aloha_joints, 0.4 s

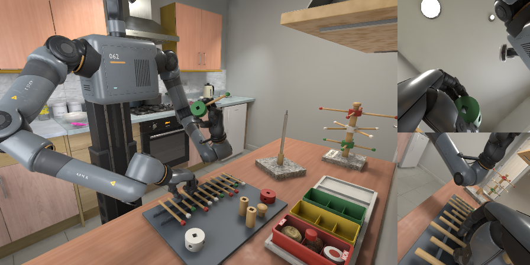R joints 25 48 -59 87 -71 35 102, 440 -29 62, 2 26 -97, 16 95 26, 22, tips 16 28 123, 25 66 124, 6 66 124, -13 40 66. L joints 2 21 -32 84 -2 97 57, 396 103 334, -5 -86 51, 5 -51 -86, 46, tips 17 -13 124, 26 -75 124, 6 -75 124, -14 -43 56. Torso joints 831. Base. Camera 872 -457 474, -62 72 -30, 76 65 0
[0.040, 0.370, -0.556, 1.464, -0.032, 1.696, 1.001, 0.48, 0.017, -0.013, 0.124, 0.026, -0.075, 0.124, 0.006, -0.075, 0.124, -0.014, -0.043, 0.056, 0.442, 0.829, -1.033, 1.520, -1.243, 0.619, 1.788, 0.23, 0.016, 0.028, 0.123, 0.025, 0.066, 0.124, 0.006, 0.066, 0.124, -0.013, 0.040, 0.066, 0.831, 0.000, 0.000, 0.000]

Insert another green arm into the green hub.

[0.052, 0.379, -0.520, 1.446, -0.113, 1.754, 0.871, 0.32, 0.023, -0.057, 0.110, 0.025, -0.056, 0.119, 0.006, -0.056, 0.117, -0.013, -0.043, 0.056, 0.496, 0.833, -1.092, 1.517, -1.326, 0.595, 1.885, 0.23, 0.016, 0.028, 0.123, 0.025, 0.066, 0.124, 0.006, 0.067, 0.125, -0.013, 0.041, 0.066, 0.831, 0.000, 0.000, 0.000]
